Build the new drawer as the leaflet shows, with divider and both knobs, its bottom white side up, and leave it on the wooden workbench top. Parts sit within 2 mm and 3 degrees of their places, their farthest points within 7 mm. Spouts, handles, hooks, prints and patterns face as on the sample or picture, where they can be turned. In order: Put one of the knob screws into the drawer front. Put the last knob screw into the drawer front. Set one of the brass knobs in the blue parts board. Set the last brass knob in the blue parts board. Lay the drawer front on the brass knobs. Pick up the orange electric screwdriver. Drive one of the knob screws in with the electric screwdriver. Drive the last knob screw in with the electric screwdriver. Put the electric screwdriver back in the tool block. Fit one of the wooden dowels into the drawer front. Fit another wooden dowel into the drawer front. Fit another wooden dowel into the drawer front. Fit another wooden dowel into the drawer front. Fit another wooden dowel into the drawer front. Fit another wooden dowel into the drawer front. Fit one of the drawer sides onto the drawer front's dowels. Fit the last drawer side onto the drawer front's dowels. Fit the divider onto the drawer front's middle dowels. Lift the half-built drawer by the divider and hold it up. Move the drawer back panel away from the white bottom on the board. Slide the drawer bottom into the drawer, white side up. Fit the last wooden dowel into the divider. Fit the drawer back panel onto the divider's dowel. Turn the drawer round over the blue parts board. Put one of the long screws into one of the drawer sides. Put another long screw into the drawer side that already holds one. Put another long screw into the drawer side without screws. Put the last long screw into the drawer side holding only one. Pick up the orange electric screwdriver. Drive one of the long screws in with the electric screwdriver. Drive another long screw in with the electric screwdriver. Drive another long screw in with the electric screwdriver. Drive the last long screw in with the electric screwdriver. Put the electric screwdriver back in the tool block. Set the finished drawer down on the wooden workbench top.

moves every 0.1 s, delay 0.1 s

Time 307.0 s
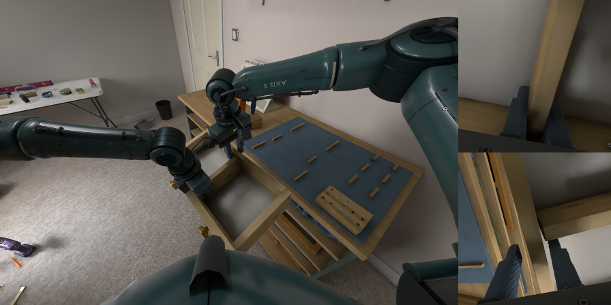C542 R506584344516598509422518440031e566513313 L484601319524596516561498421014e398532295 E495542

R497483498
R498477497499500502500
R499476498497500504480
R504484501494501508500
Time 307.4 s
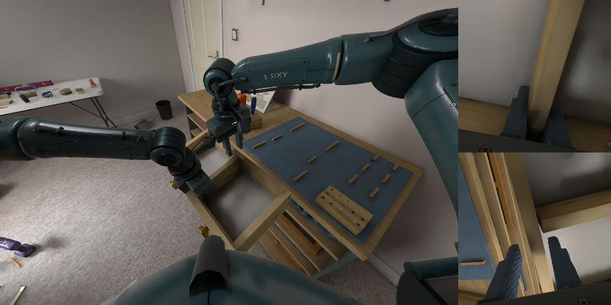C542 R505578343515599508422517440031e566510312 L484601319524596516561498421014e399532295 E495542

R509494503491501511500
R511500503489500514500
R511500503489500515500
R511500504489501514500
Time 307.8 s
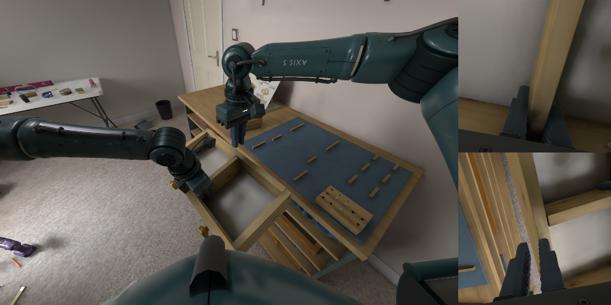C542 R508574344499600496420497440011e575514312 L484601319524596516561498421014e398532295 E495542

R510501503489501514500e520515498
R508505501489500515500
R506509500489500515500
R505513499489501514500
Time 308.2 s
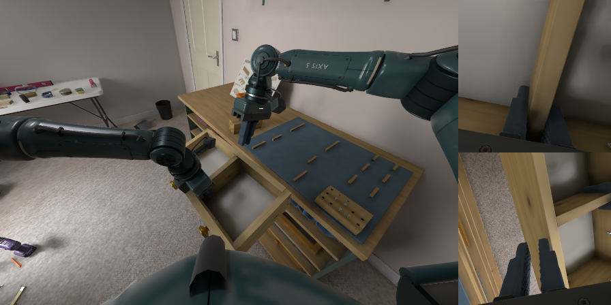C542 R512575345477595480423470443011e584521311 L484601319524596516561498421014e398532295 E495542

R504514498489501514500
R503514497489500515500
R503513497489500515500e509542498 Le497499498
R503513498490500514500e505558497
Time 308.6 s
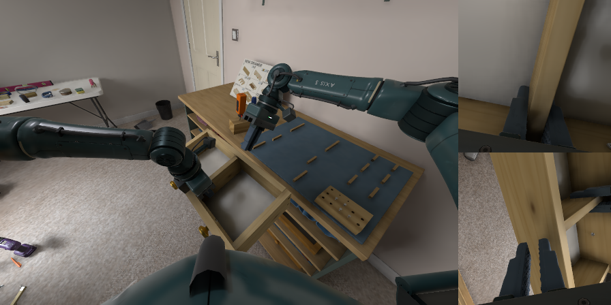C542 R514581345457583465433445451011e590532310 L484601319524596516561498421014e398533295 E495542

R505513499491500512500e500562494
R504509500493501510500e495550494
R503506499495501507500e494535495
R501503499497500503500e496516497
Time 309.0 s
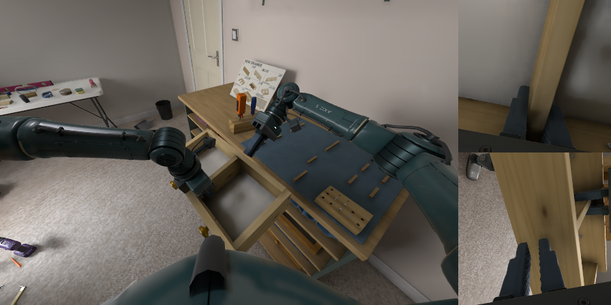C542 R515586344443568455444427460011e590556308 L484601319524596516561498421014e398532295 E495542

R500501499499500501500
hold
hold
R500499499500500500488
hold
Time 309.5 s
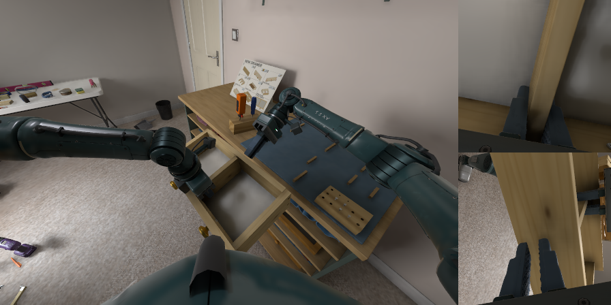C542 R516587344440565453447424462011e589560307 L484601319524596516561498421014e398532295 E495542

hold
hold
hold
R497501497
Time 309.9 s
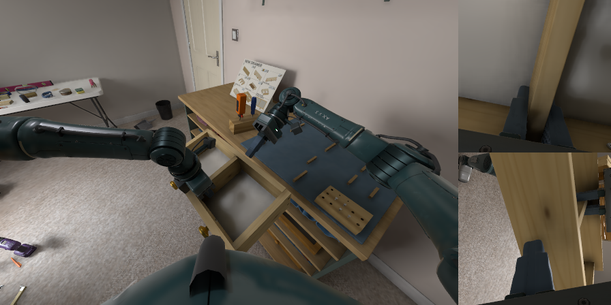C542 R516587344440565453447424462000e590560307 L484601319524596516561498421014e398532295 E495542

R493502494
R491503493
R492503493
R494502494 L501496501
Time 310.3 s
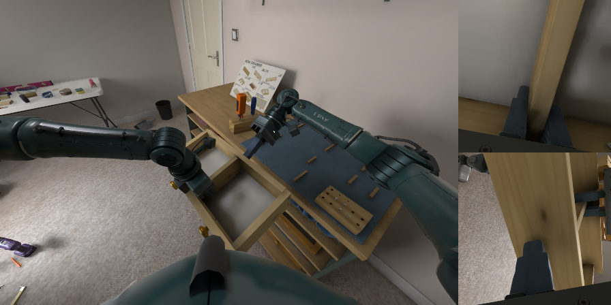C542 R513588342440565453447424462000e589561307 L484601319524596516561498421014e398532295 E495542

R496501496 L502495501502500498500
R497501497 L503494502
R496502496499499501500 L503493503502500498500
R494503494 L505492504503501497500
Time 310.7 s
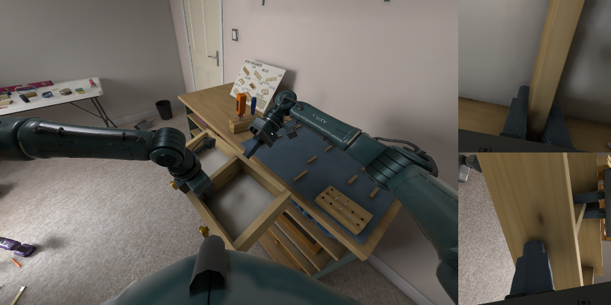C542 R512588341440565453446424462000e589562307 L484601319524596516562498421014e399532295 E495542

R493503493 L506491505504501496500
R491504491499498501500 L508489507
R489505489 L510487508505501495500
R487506488 L511486510
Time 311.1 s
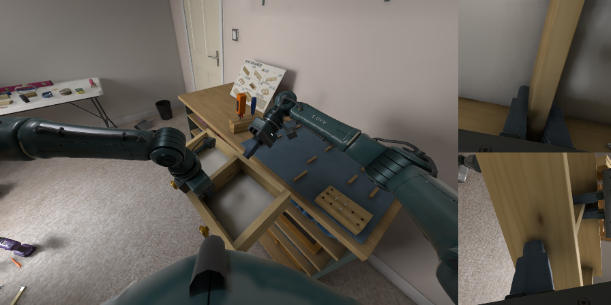C542 R511589341440565453447424463000e589562307 L484601319524596516561498421014e399533295 E495542

R485507486498497501500 L512485511506501494500
R485507486 L513485511
hold
hold
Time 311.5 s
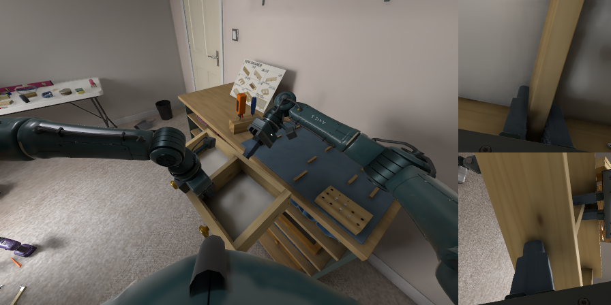C542 R511589341440564452448423463000e589562307 L484601319525595517561498421015e398533295 E495542

hold
R489505489500498500500 L509489508504500496500
R493504493500499500500 L505492505503500497500
R496502496500500500500 L502495502501500498500
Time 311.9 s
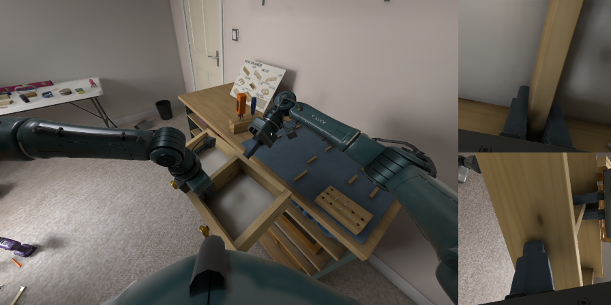C542 R511589341440565453447424462000e589562307 L485601319525595517561498421015e398533295 E495542

R501500500500500499500 L499497499500500500500
R507497505 L499497499
R513493510
R516482512
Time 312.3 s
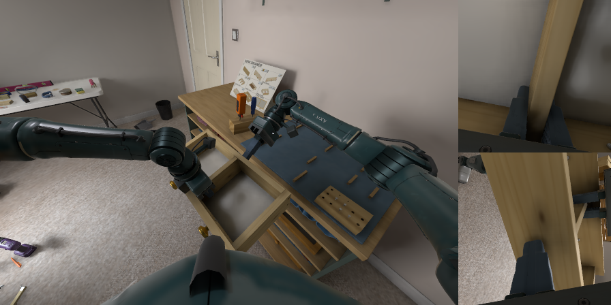C542 R513588342441565453446424463000e589561307 L484601319524596516561498421014e398533295 E495542

R514473511
R509472507501500500500
R504477503
R502487501
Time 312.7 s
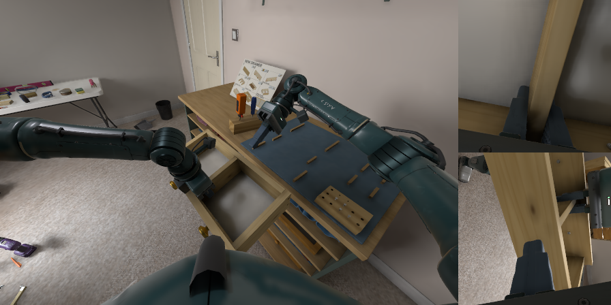C542 R518578346441566453447424462000e589556309 L484601319524596516561498421014e398533295 E495542

hold
R500500500
hold
R500498499
R500492499 L500495499499500501500
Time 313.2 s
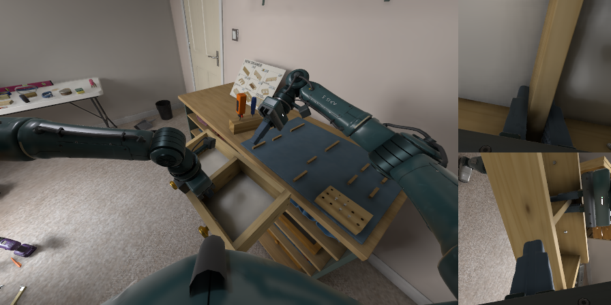C542 R519576347441566453446425462000e589555309 L484601319524596516561498421014e398533295 E495542

R500486500 L499493499498500503500
R500483500 L499491499496500506500
R500483499 L497490498494500509500
R500490499 L497489497493500510500
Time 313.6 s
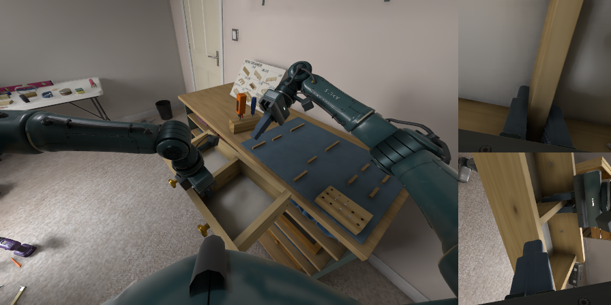C542 R519570347441566453447424462000e589553310 L483600319516598510562498421014e401531297 E495542

L498490498494500510500
L498491499496500508500
L499492498497500505500
hold
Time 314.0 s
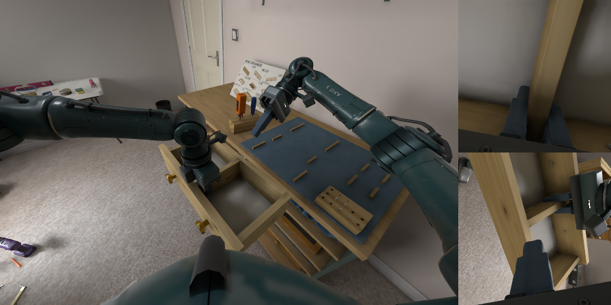C542 R518568347441565453447424462000e588552310 L482597318501600501562500421014e409527300 E495542

hold
hold
hold
B504499495
B512499481
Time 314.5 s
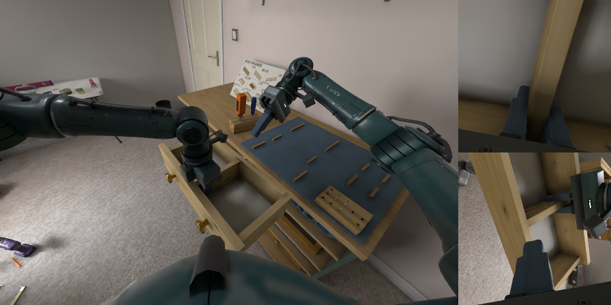C542 R518568347441565453447424462000e588552310 L482597318500600500562500421014e410527301 E495542

R501500500 B522498466
B526497459
L501497502 B522497465
B512499481
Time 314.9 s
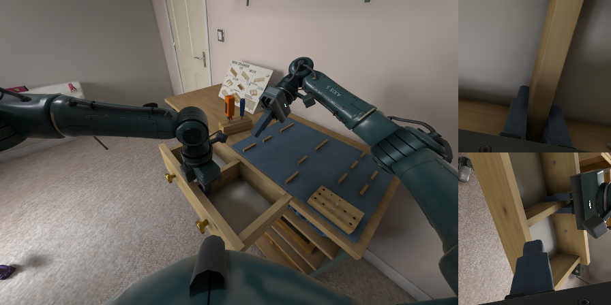C542 R519568346441566453446425462000e589552310 L482597318500600500562500421014e410527301 E495542

B508500486
B514500476
B523500463
B525500461
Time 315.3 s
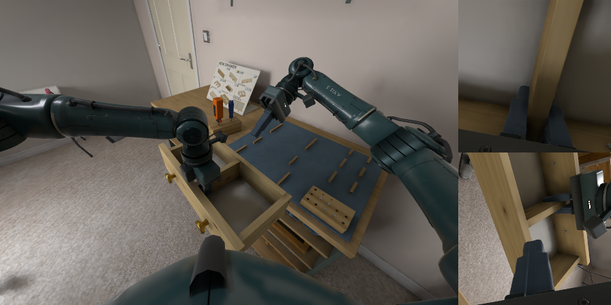C542 R519568347441566454446425462000e589552311 L482597318500600500562500421014e410527302 E495542

B519500471
B509501485
B510502484
B518503470
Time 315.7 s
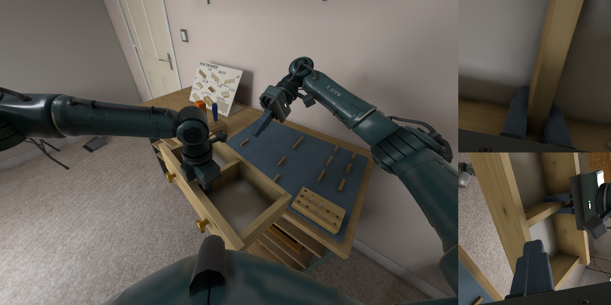C542 R519568346440565453447424462000e588552309 L482597318500600500562500421014e410527300 E495542

B525503460
B523502463
B514501478
B508502487
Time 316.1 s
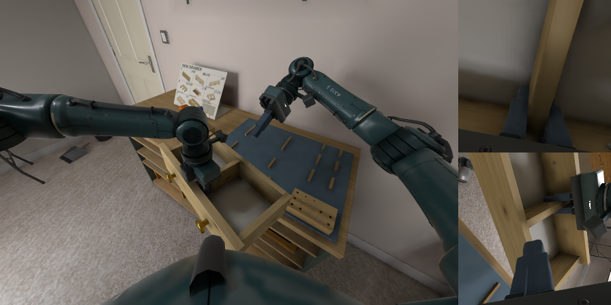C543 R519568346441565453446424462000e588552309 L482597317500600499562499421014e410527300 E495542

B513504479
B522506465
B525506460
B520505468
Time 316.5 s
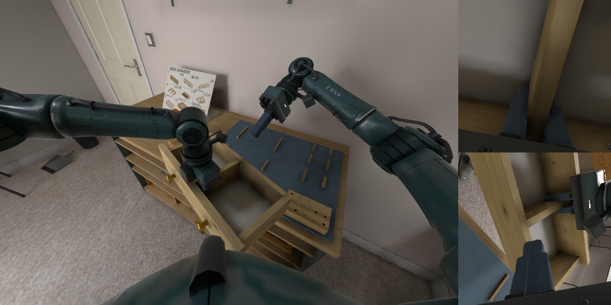C542 R519568347441566454446425462000e589552311 L482597318500600500562500421014e410527302 E495542

B510502483
B508503485
B515506473
B523509461
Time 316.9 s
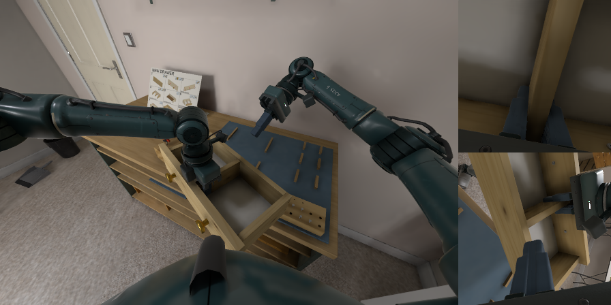C542 R518568347441566453447424462000e588552310 L482597318500600500562500421014e410527301 E495542

B524509462
B515506475
B508503486
B510505481
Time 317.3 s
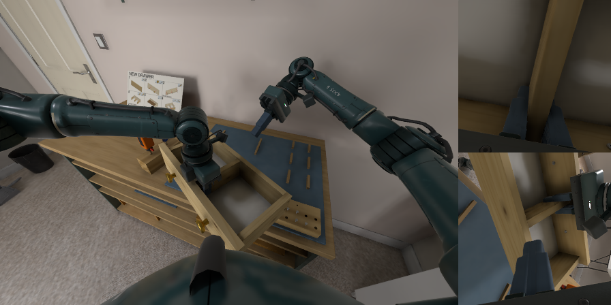C543 R519568346441565453446424462000e589552309 L482597317500600499562499421014e410527300 E495542

B518510467
B523512459
B520510466
B510505482
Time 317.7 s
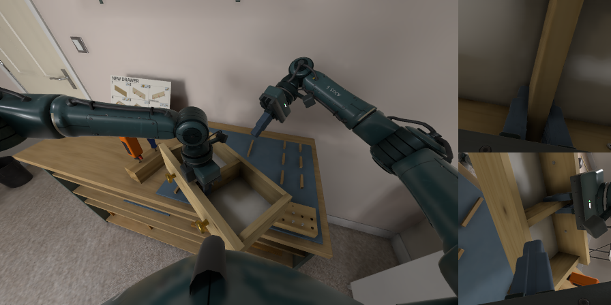C542 R519568346441566453446425462000e589552310 L482597318500600500562500421014e410527301 E495542

R501498497
hold
hold
hold
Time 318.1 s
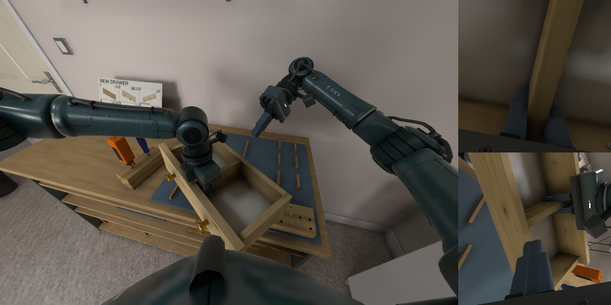C542 R519568347441565453447424462000e588552310 L482597318500600500562500421014e410527301 E495542

hold
hold
R501501498500503499520 L499502500500497500500
R502504497499506497500 L497506501500493500500
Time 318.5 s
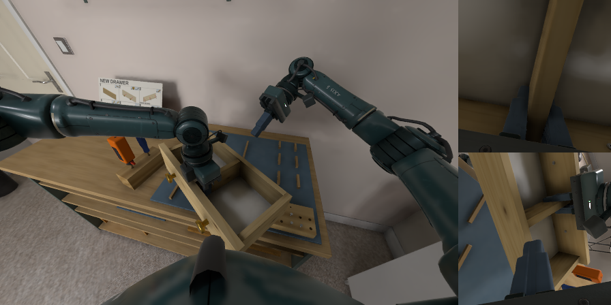C542 R519568347441565453447424462000e589552310 L482597318500600500562500421014e410527301 E495542

R505507495498510495500 L495509503501489499500
R506509494497513494500 L494509504502486498500
R507510493497516493500 L493511504502483499500
R507510493497517493500 L493512504501482499500
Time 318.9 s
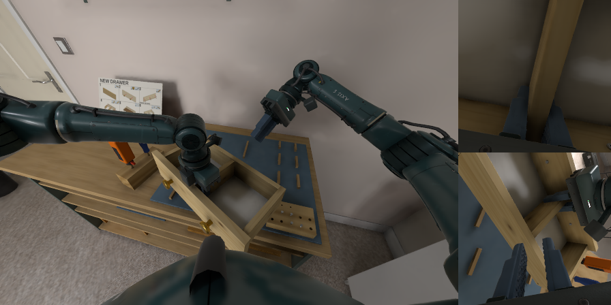C542 R520571345439568460437427472020e594553307 L480602319500600500574500432014e409529301 E495542

R508511493497516493500 L492513505501483499500
R508511492497516492500 L492513505502483499500
R507510492497517492500 L492512505502483499500
R507510493497517493500 L493512504502484499500e496504498
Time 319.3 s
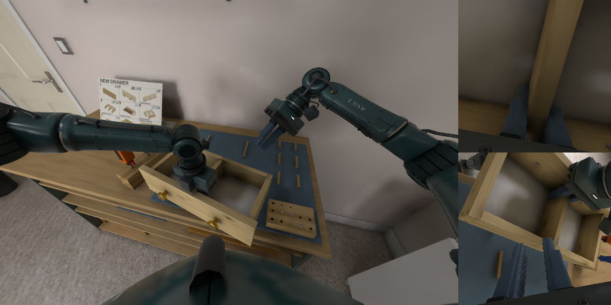C542 R523576342439574472425435493020e603554300 L477609321500600502589501455014e407533300 E495542

R508511493497516493500 L494515503501487499500e498504499
R509511493497516492500 L496518502501492499500
R509511492497516492500 L498518501501496499500
R508511492497517493500 L500517500
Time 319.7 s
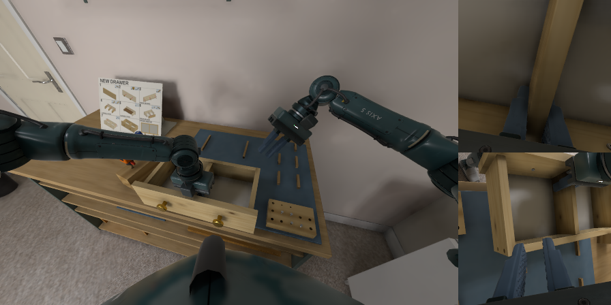C542 R527580339442580484419444515020e610553295 L474618322501600503596500474014e406537300 E495542

R508511492497517493500 L501512500
R509511493497516492500 L501507500
R509511493497516492500 L500504500
R509510492497517493500 L500504500
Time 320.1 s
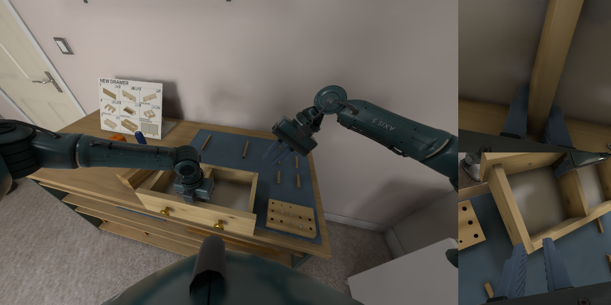C542 R530586336449586494420454538020e614552290 L474625322501600503597500475014e406541300 E495542

R509510492497517493500
R509511492497516492500 L501499499501501499517
R509511492497516492500
R510510492497517492500 L501498500500500499500
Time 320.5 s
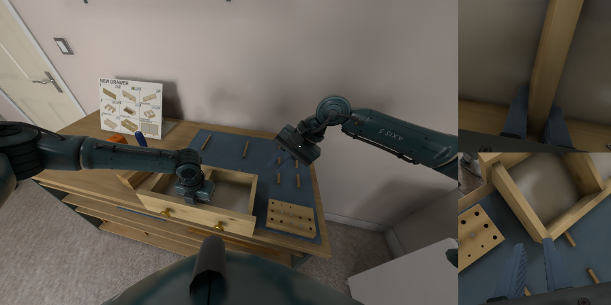C542 R534590333458591502427465559020e617551287 L474627323500600504597501474014e407542301 E495542

R510511492497517492500
R509511492497517493500 L501497501
R509510491497517493500 L502498506
R510511491497516492500e502497499 L502501513
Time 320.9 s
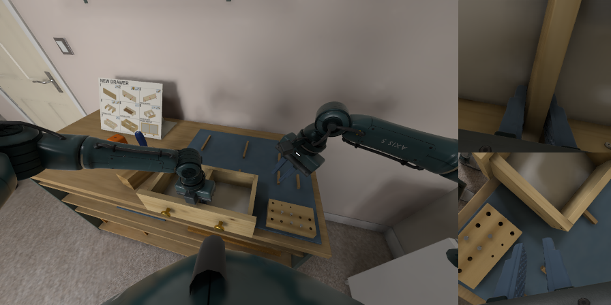C542 R538595329470595507442476577020e618551286 L474626323500600504597501474024e407542301 E495542

R510511492497516492500 L505502520499500500500
R510510492496517492500 L507501526498500500500
R509510492496517493500 L507501528
R509510491497516493500 L507501529499500500500
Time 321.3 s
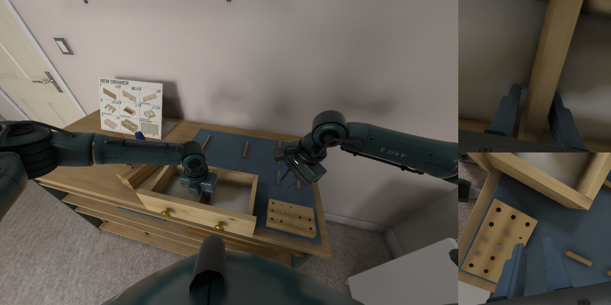C542 R543599326483598508461486591020e618550286 L476626331500600502597500474031e411543303 E495542

R510511491497516492500 L507501529e521502508
R510511491497517492500 L508501528499500500500
R509510491497517492500 L506500524
R509510490497517492500 L504500517
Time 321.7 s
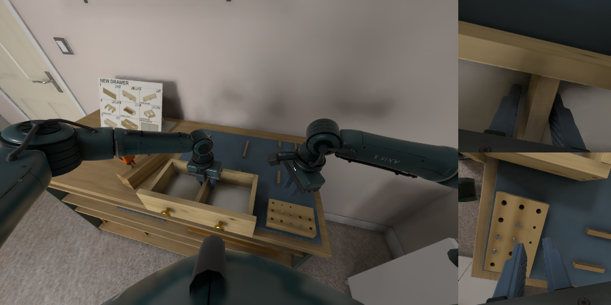C542 R547604322496600506483493598020e617551287 L480626344500600501597500474031e420545306 E495542

R509510490497516493500 L502500509
R510509491497516493500 L501500503500500500469
R510509491497516493500 L500500500
R508509491497515493500
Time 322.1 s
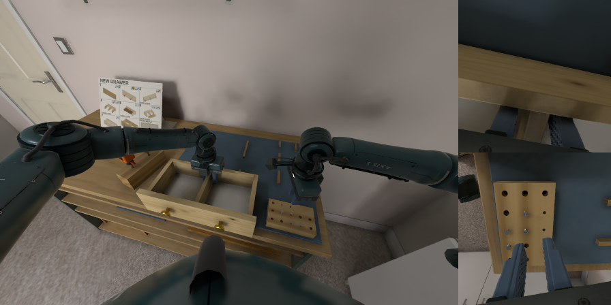C542 R551608318509600501508498600020e616553288 L481626348500600500597500474025e423546306 E495542

R506507493498511494500
R504504495499508496500
hold
hold
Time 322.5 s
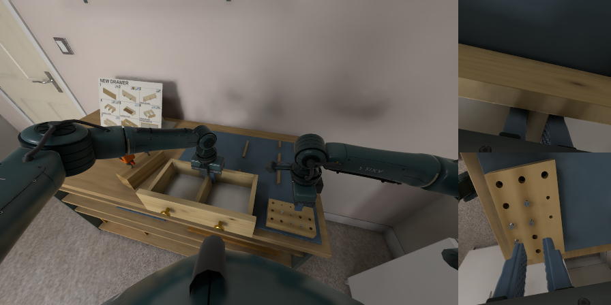C542 R554611314517599496525499597020e614555289 L481626348499600500597501474015e423546307 E495542

R500500500
hold
hold
L500497499503500498500
L500492498506500497500
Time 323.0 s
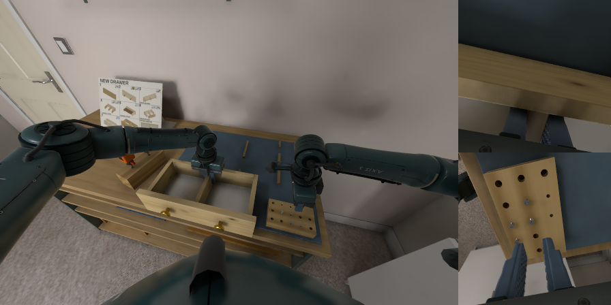C542 R554611314517598496526500597020e614555289 L481626348499600501597501474014e423546307 E495542

L499487495511500496500
L498482493514500495500
L498478491515500495500
L498475489514501495500
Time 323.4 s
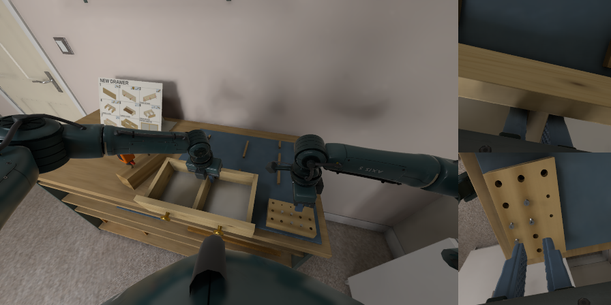C542 R554611314517598496526500597020e615555289 L480621346504598522597501475014e415541304 E495542

L498472487514501495500e477483489
L497466486514501496500
L495464485514500496500
L495463487514499497500
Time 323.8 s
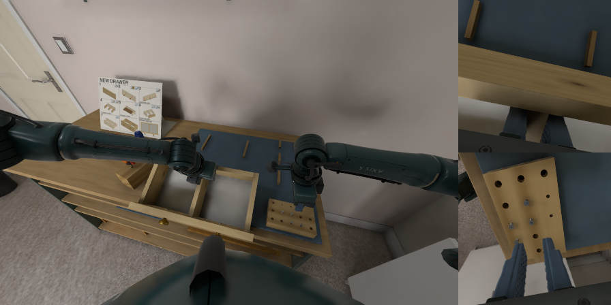C542 R554611314517598496526500597020e615554289 L479609341512588546597500474014e405535299 E495542

L492462495513498497500
L490458504512496498500e486483489
L487457512512495498500e488483489
L486459516512494498500e490486490
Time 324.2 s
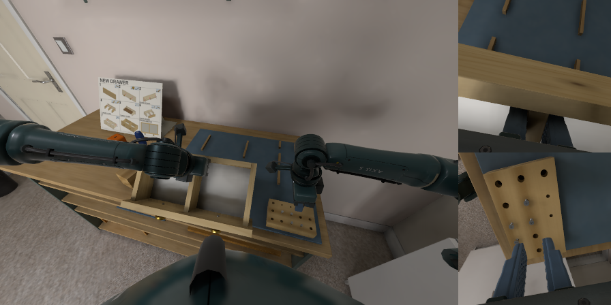C542 R554611314517598496526500597020e615555289 L475593341514575565598500479014e397531294 E495542

L484465519513493498500e493493492
L485470519513493498500e495495494
L488480515509495499500e494498495
R499501500 L491486509506496499500e498498497
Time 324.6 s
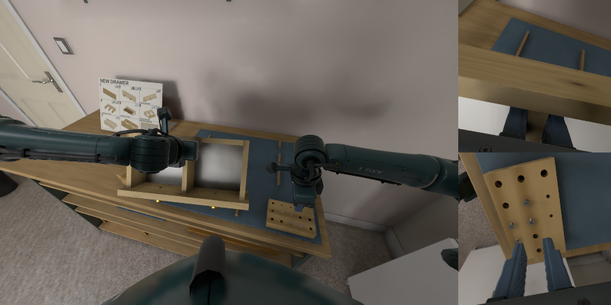C542 R554612314517598496526500597020e615555289 L469580349509559581599500488014e393528290 E495542

R495503501 L495492503
R491507502 L499496500
R486512503
R482515504
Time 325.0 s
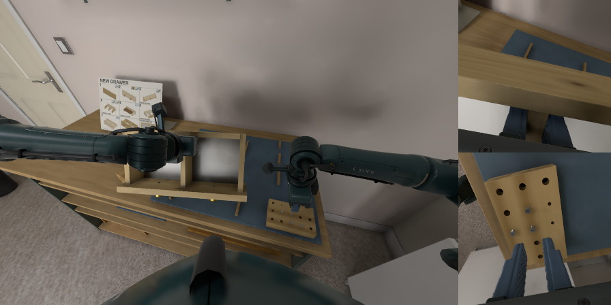C542 R551614315517598496526500597020e613556291 L467578351507555583600500491014e392528290 E495542

R487515503
R495513501 L500498498498500500500
R500508500
hold
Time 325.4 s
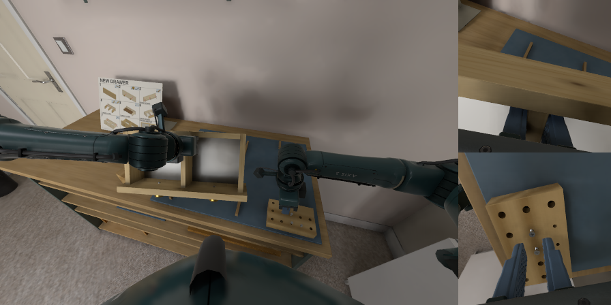C542 R547620316517598496526500597020e608560294 L467578351508556583600500491014e392528290 E495542

R500500499
hold
hold
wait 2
L501498498
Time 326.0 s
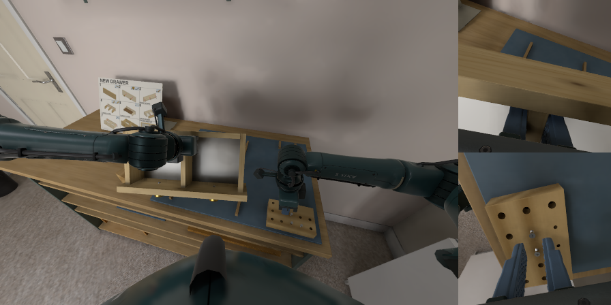C542 R547620316517598496526499597020e608560294 L467578351508556583600500491014e392528290 E495542

hold
hold
hold
R500506500499500500500
R499512500
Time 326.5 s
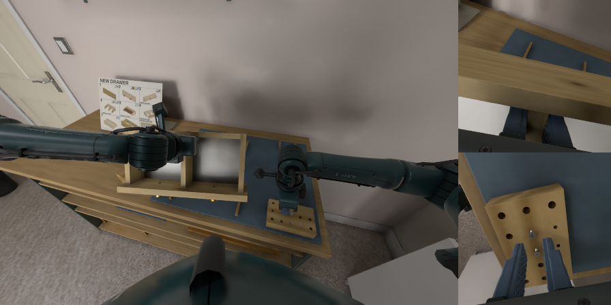C542 R547620316517598496526499597020e608560294 L468578351508556583600500491014e392528290 E495542

R499514499
R500512499
R500507499
hold
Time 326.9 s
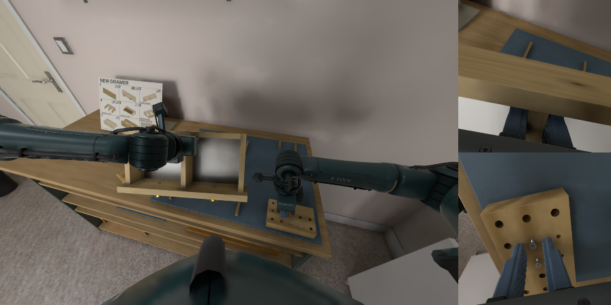C542 R547626316517598495526500597020e607562294 L468578351508556583600500491014e392528290 E495542

R500500500
R500500500500500500480
hold
hold
